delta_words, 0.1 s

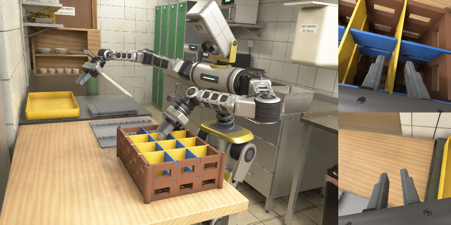R -437 270 1389, -50 64 -58, -76 0 65, 20. L -20 387 1011, -64 71 -28, -40 0 92, 34. Base. Camera 497, 2 28 96, 100 -6 0

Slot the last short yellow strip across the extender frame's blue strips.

R right 0 L right 1 up 25 near 1 tipaway 0 B500500500
